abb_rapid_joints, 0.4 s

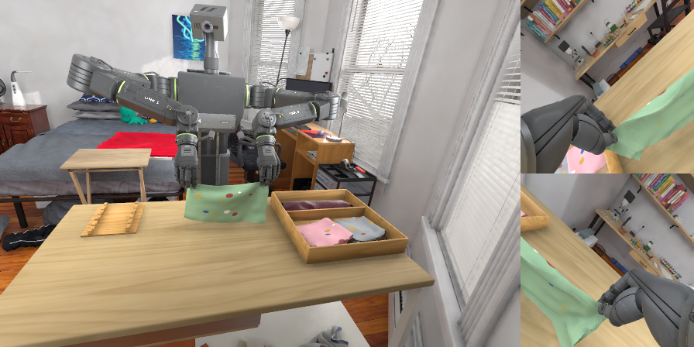R joints 104 36 -116 122 51 -70 98, 489 -89 163, 0 0 -100, 100 0 0, 0, tips 13 36 103, 19 44 106, 3 39 105, -10 38 102, -23 40 92. L joints 93 48 -103 125 47 -74 86, 489 133 164, 0 0 -100, -100 1 0, 0, tips 13 -32 104, 18 -43 106, 3 -43 106, -11 -38 102, -23 -40 92. Torso joints 732. Base. Camera 1226 -97 499, -89 26 -37, 25 96 8
T_ROB_R: MoveAbsJ [104.4,35.8,-116.2,122.1,51.1,-69.7,98.3], vmax, fine, tool0;
T_ROB_R: g_MoveTo 0.0;
T_ROB_R: Set_thumb [13.5,35.6,102.9];
T_ROB_R: Set_index [19.0,44.2,106.2];
T_ROB_R: Set_middle [3.1,39.5,104.7];
T_ROB_R: Set_ring [-10.4,38.1,102.2];
T_ROB_R: Set_little [-23.0,40.0,92.2];
T_ROB_L: MoveAbsJ [92.5,47.8,-103.0,124.8,47.1,-74.2,85.8], vmax, fine, tool0;
T_ROB_L: g_MoveTo 0.0;
T_ROB_L: Set_thumb [13.4,-31.8,103.8];
T_ROB_L: Set_index [18.2,-43.2,105.9];
T_ROB_L: Set_middle [3.2,-42.9,106.1];
T_ROB_L: Set_ring [-10.9,-38.5,102.5];
T_ROB_L: Set_little [-23.3,-40.2,91.9];
Set_torso [731.6];
Set_base [0.0,0.0,0.0];

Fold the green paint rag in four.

T_ROB_R: MoveAbsJ [104.6,35.8,-116.8,125.3,50.2,-72.1,100.0], vmax, fine, tool0;
T_ROB_R: Set_thumb [18.6,70.3,79.4];
T_ROB_R: Set_index [14.1,17.5,90.9];
T_ROB_R: Set_middle [4.6,29.2,98.6];
T_ROB_R: Set_ring [-10.5,38.2,102.3];
T_ROB_R: Set_little [-23.0,40.3,92.2];
T_ROB_L: MoveAbsJ [95.3,47.8,-106.9,128.2,46.6,-75.4,89.0], vmax, fine, tool0;
T_ROB_L: Set_thumb [19.1,-68.9,79.7];
T_ROB_L: Set_index [14.6,-17.3,90.9];
T_ROB_L: Set_middle [4.3,-29.4,98.2];
T_ROB_L: Set_ring [-10.8,-38.9,102.4];
T_ROB_L: Set_little [-23.1,-40.7,91.9];
Set_torso [734.2];
Set_base [0.0,-0.2,0.0];
